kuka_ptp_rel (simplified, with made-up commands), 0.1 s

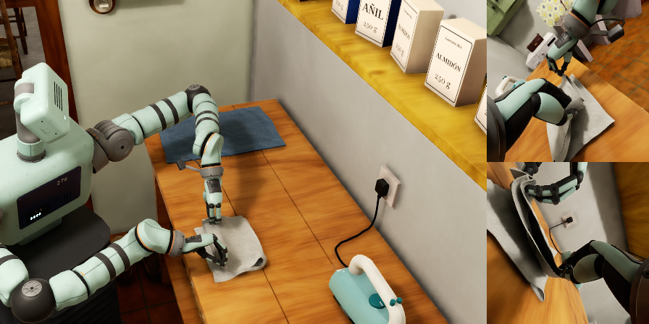R joints 95 22 -73 93 31 -56 69, 567 193 914, 55 27 -79, 40 75 53, 0, tips 11 37 104, 18 45 106, 4 43 105. L joints 20 97 5 129 110 -65 36, 450 284 928, -1 -6 -100, -86 50 -2, 2, tips 14 -35 102, 17 -49 105, 4 -49 105. Torso joints 145. Camera 1198 -520 1924, -50 63 -59, 76 64 4

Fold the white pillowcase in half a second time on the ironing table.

R: PTP_REL {A1 1.78, A2 -0.45, A3 0.59, A4 -1.33, A5 2.20, A6 0.16, A7 -1.05}
L: PTP_REL {A1 -1.14, A2 -0.72, A3 2.63, A4 -2.76, A5 4.80, A6 -1.08, A7 -1.38}
L: GRIP(0.0)
